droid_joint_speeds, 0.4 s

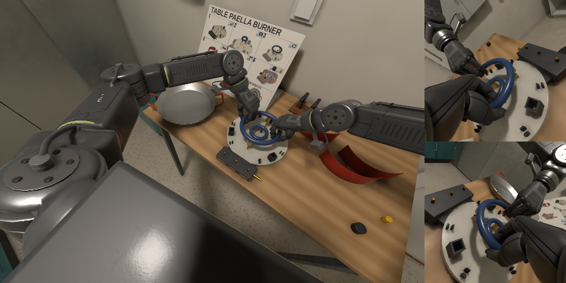R joints 99 29 -119 98 113 -29 -27, 493 -10 74, 0 0 -100, 17 99 0, 1, tips 12 33 104, 19 48 105, 5 45 104, -9 36 47, -18 35 43. L joints 69 41 -75 85 107 -71 -64, 516 122 75, 0 0 -100, 17 98 0, 1, tips 13 -32 104, 19 -47 105, 5 -44 105, -9 -36 47, -18 -35 43. Torso joints 666. Base. Head 29 58. Camera 115 34 542, 47 26 -85, 49 -87 0

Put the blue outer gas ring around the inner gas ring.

[-0.06, -0.02, 0.01, -0.06, 0.03, -0.02, -0.05, 1.00, 0.000, 0.000, 0.000, 0.000, 0.000, 0.000, 0.000, 0.000, 0.000, 0.000, 0.000, 0.000, 0.000, 0.000, 0.000, 0.07, -0.03, -0.17, -0.09, 0.12, 0.06, -0.08, 0.99, 0.000, 0.000, 0.000, 0.000, 0.000, 0.000, 0.000, 0.000, 0.000, 0.000, 0.000, 0.000, 0.000, 0.000, 0.000, 0.000, 0.000, 0.000, 0.000, 0.00, 0.00]
